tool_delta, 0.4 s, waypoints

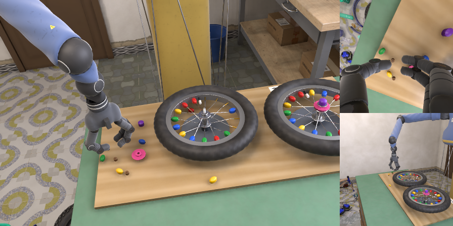R -270 724 661, 0 100 1, 85 -1 53, 22, tips 0 -23 159, 15 21 160, -15 21 160. Camera 789, -8 67 74, 99 11 0

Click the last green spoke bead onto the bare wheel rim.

R525455522501499505501t500500500i500500500m500500500
